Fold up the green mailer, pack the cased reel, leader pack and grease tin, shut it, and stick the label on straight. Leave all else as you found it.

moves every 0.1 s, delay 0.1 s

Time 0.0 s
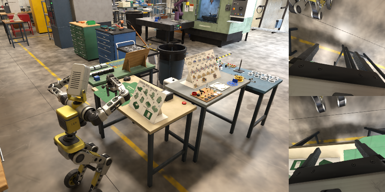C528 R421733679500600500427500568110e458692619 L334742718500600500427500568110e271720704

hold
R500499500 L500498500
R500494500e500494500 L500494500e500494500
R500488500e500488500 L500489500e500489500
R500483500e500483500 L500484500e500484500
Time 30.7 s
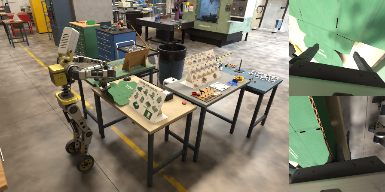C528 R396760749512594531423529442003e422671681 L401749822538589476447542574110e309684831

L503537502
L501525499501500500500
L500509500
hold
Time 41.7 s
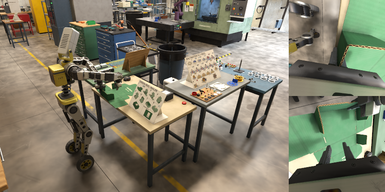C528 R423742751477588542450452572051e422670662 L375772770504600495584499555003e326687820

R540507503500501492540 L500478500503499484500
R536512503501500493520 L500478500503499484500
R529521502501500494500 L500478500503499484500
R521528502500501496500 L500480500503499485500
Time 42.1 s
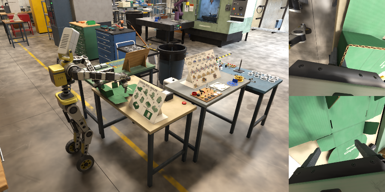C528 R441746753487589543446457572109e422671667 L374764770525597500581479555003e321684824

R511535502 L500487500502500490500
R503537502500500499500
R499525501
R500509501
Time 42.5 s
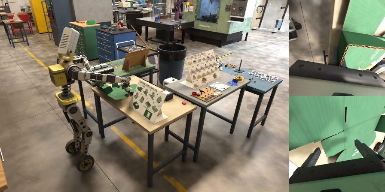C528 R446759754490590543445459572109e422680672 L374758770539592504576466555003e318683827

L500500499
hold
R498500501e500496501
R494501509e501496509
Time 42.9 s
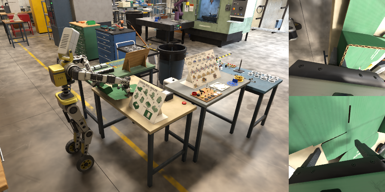C528 R446762754490590544444459572109e422681673 L374758770539592504576466555003e318684826

R489501518 L500501500499501501500
R487494520 L500509500498501506500
R489485518 L500517500497501512500
R487480520 L501520499496501515500
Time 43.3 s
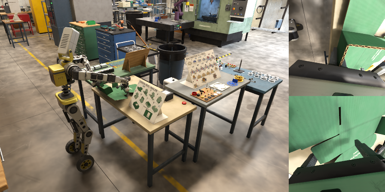C528 R443761760491590543444459572110e422679677 L374760770535594502578470555003e319683826

R485481522 L501521500496502516500
R483486522 L501521501496501516500
R483492522 L500520500497501516500
R482500525 L500512499498501510500e511503490
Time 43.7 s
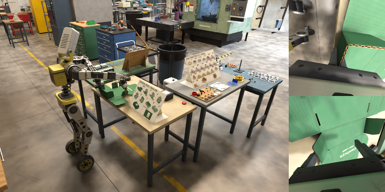C528 R436754768490590543444459572110e422675681 L375768770513599496583491555003e324685822

R482506528
R484513526e495505526 L499500500
R487518521
R490523515
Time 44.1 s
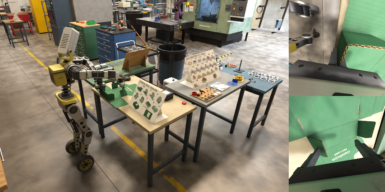C528 R429756779490590543444459572110e421676691 L375772770504600495583499555003e326686820

R493525511
R497517506
R500503500
R508487490499500500500
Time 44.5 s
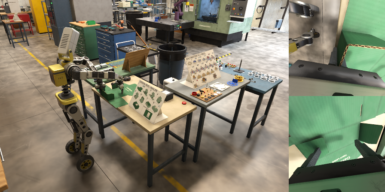C528 R426765784491590543444459573109e418682697 L374772770504600495583499555003e326686820

R517476479496500499500
R523481474491501499500
R525497474486501499500e500489505
R525508477483501498500
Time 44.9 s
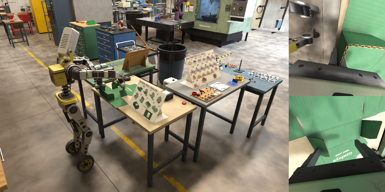C528 R432758777492592537444465575109e420677693 L374771770504600495584499555003e326686820

R525511479483501497500 L500501500
R524513480483502497500
R522513481484502498500
R513508488489501499500
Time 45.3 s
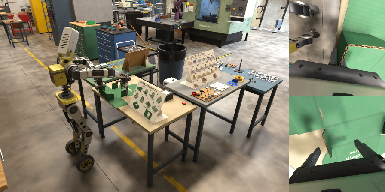C528 R443762768496599514445486582109e418677701 L374772770504600495584499555003e326686820

hold
R501500499
hold
R501500500500500500460
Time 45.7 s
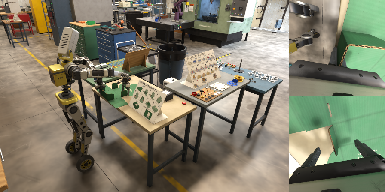C528 R446764764497600504446495584109e416679705 L374772770504600495584499555003e326686820

R500500501500500500460
R499500501501500500460
R500500500501500500460
R501500500500500500460 L500500500499500501500
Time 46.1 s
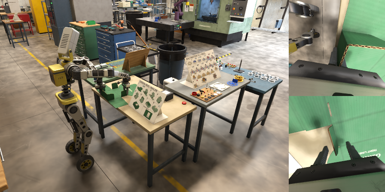C528 R446764765497600504446495584056e416679705 L374772770504600495584499555003e326686820

R500500500500500500470
hold
hold
hold
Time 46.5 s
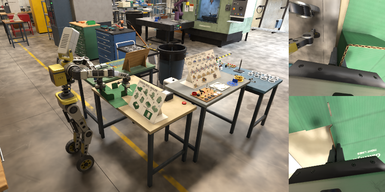C528 R446764765497600505446494584002e416679705 L374772770503600494584500555003e326686820

hold
R496495498503500493505
R491489495507499487500
R483485490508499487500
R474486485507498489500e509475465
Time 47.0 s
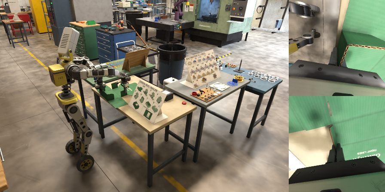C528 R445762764507599510445496583002e419674698 L374772770503600494584501554003e326686820

R462491481504497493500e507490465
R455498477501496497500
R454509476501496498500
R457519477501497496500e501516481 Le501500499
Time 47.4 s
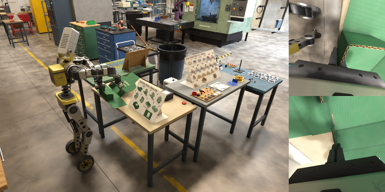C528 R434757756522596517443498582003e422667685 L373772770502600493584502554003e326686820

R468522482503498492505e500525486
R481519490506498490500e499523492
R490512496505498493500
hold
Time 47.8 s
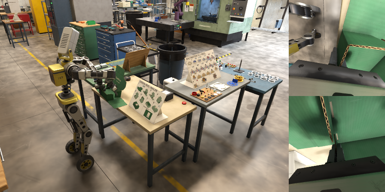C528 R422763748535591524442500581003e423673678 L374772770503600493584501554003e326686820

hold
R498503500499499501505
hold
hold
L504500501501499499540
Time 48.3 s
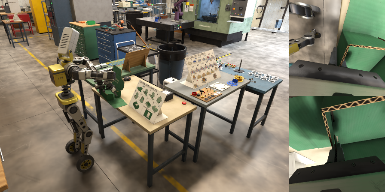C528 R421764748537589526442500581003e422674678 L374772770503600493584501554003e326687820

L504500501501499499540
L503500500501499499537
R500503500499499501505
hold
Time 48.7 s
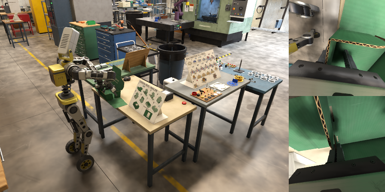C528 R421764748536589527441500581003e422674678 L375772770504600494584500554044e326686820

hold
L499486501
L499461503
L499445506499494499500
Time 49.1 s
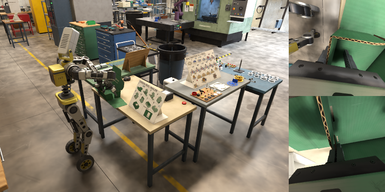C528 R421764748536589527441499581003e422674677 L374767770504600494584500554044e326685820

R500503499 L498443508499486498500e487468515
L497451510499478496500e485470514
L498462511499471495500e483480513
L498474512498467494500e483489511
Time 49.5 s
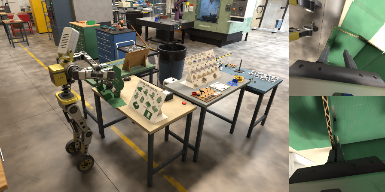C528 R421764748536589527441499581002e422674677 L373745774510599495569496573044e321673826

L499482513498466494500
L499489512498466494500
L500496512498466494500
L499505512499466493500
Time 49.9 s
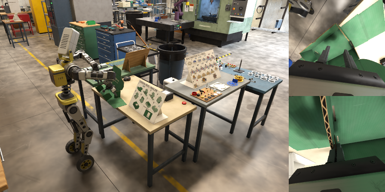C528 R421764748536589527441499580002e423675677 L373738779521598500525494597044e314669830

L499512512499466493500
L499518512498466494500
L499522512498466494500
L501530512498470494500e499522497
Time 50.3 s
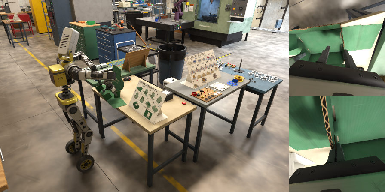C528 R421764748536589527441499581002e423675677 L372744784527596511475496597044e311675831

L506540512499477495500e502523495
L511547512500485497500
L514550510500493499500
L515539509
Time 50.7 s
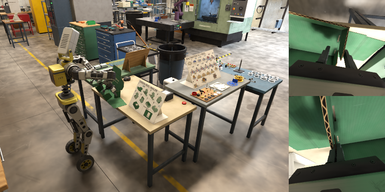C528 R421764748536589527441499581002e422674677 L375761789529594518447499585044e312685829

L516520510
L517508510
L516509510
L511509507
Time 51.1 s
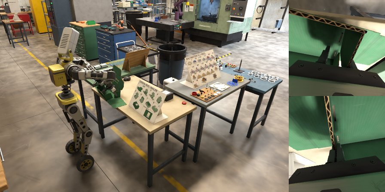C528 R421764748536589527441499581002e422674677 L382769794528594518447499585044e315690826

L505506503
hold
hold
hold
L499503499500500499460
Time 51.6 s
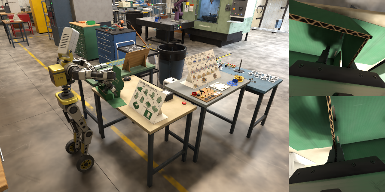C528 R421764748536589527441499581002e422674677 L385770795528594518447499585044e316691825

L499503499500500499460
L498503499500500499473
hold
hold
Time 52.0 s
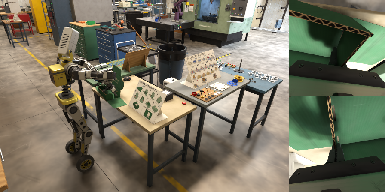C528 R421764748535590527441499581002e422674677 L385770795529594518447500585003e316691825

hold
R501503500499500500511
hold
hold
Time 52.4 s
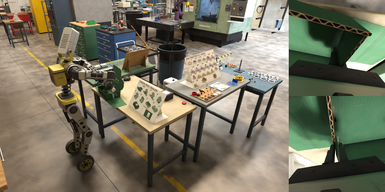C528 R420764748535590527441500581013e422674677 L385770795529594518447500585003e316691826

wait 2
R500500500
R497493498
R492481495
R490471492
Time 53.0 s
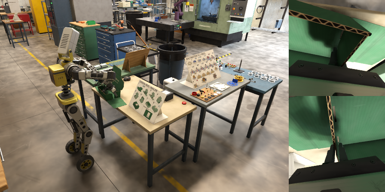C528 R420763748535590526441500580013e423674677 L385770795529594518447500585003e315691826

R488469492
R490469485501500498500e499482482 L506504503501497500500e505500497
R492468472503500495500 L518504511501489500500e513501491
R501479460506499492500e490501443 L522504514501487499500e514502490
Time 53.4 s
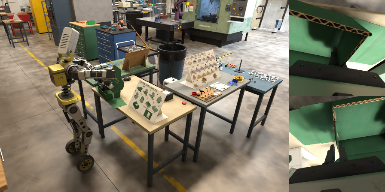C528 R415750743536589527441500580013e423668671 L385770796528594518446500584003e316691825

R512498451509498489500e479522423 L513503509501492499500e508502494
R519512445511498486500e464530415 L504495503
R521515444511498485500e454520421 L501479502
R522517446510499485500e454508438 L501464500
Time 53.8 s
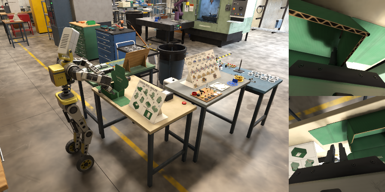C528 R419747724548579538439499579013e414673641 L391769799526594521436500577003e320691823

R523523449509499486500 L500459500
R523535461507498490500 L500469500
R521549478 L501485500
R516544492
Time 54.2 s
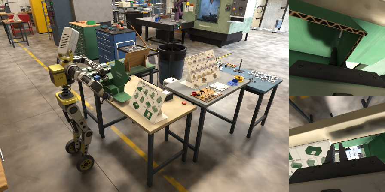C528 R429758703561563549437500578013e400675623 L391755799527594522436500577003e319683826

R508522498
R502504500
hold
hold
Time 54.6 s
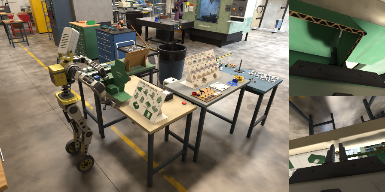C528 R433769701561562550437500577013e404680627 L391754799526594522436500577003e319683826

hold
hold
L500499500
hold
R501500500
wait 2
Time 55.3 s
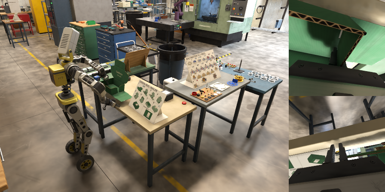C528 R433769701561562550437500578013e404680628 L391754799526594522436500577003e319683826

R512500508
R524501517
R529502521
R526500520500501500500 L500503500
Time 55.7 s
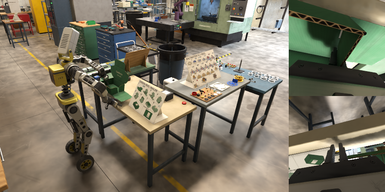C528 R440770706561562550437500578013e406681630 L391754799526594522436500577003e319683826

R513488517 L500516500
R498475515e502490500 L500530500
R489469514e500488497 L499538499
R487470516 L499537499
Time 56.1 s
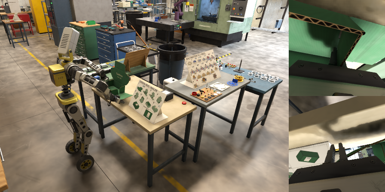C528 R443763713561562549438500578013e409680634 L391762800526594521436501577003e319686825

R486473518 L499524500
R485474520499500501500
R483476523496500505500
R482477526493500509500
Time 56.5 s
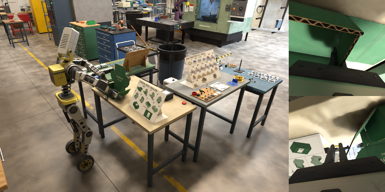C528 R437751720561563548438500578013e409677634 L391770799527594521436501577003e319692823

R481480526492499512500
R481483525491499514500e516485527
R483487522491499515500e516482530
R485490520491498515500 Le502499499
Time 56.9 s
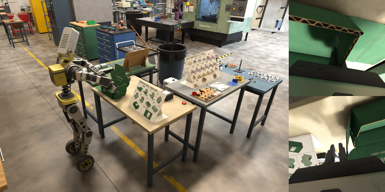C528 R429743731547578540437499578013e415672642 L391770799527594521436501577003e319692823

R486492517492498516500
R487492516492498517500
R488494513492498517500
R490493510493498517500
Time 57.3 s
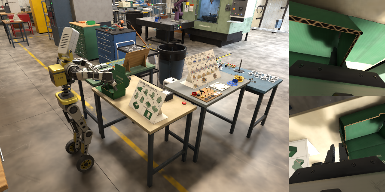C528 R423740738527591530435494576013e419665653 L391770799526594521436501577003e320691823

R492493507493499517500
R493492506493499516500
R495495504496500510500
hold
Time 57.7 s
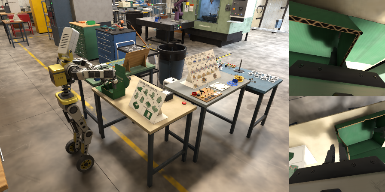C528 R419736741505598521436487576013e421662660 L391770799527594521436501577003e320691823

hold
hold
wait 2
R500502501497499501540
R500503502494498503540
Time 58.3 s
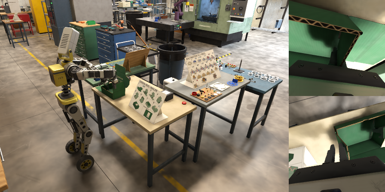C528 R419736740504598520437487576013e421662660 L391770799526594521436501577003e320691823

R501504503492498503540
R501504503492498503540
R502504503493498503540
R500505504493499503500
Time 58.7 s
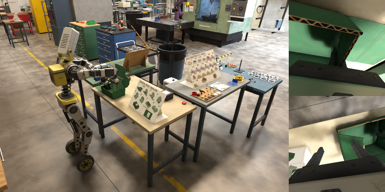C528 R420738741499600509434493575099e422661667 L391770799527594521436501577003e320691823

R497513507494499503500
R494523510494500502500
R493528512494500501500
R494531511494500501500
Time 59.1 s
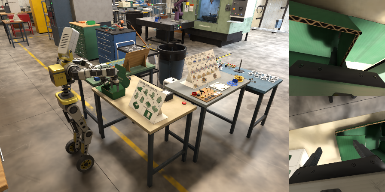C528 R418745744495600500433497575100e423664675 L391770799526594522436500577003e320691823

R498540508494501503500e498519529
R503548504494501506500
R510547497494500507500
R514538491494500506500
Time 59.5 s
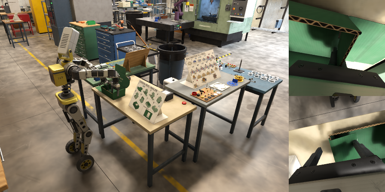C528 R417762747489599491434499575100e422672687 L391770799526594522436500577003e320691823

R510521492496500503500
R505508496
hold
hold
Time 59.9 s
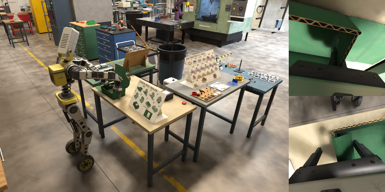C528 R420769745484598487434499575101e420679690 L391770799526594522436500577003e320691823

hold
R501502499
L500503500
hold
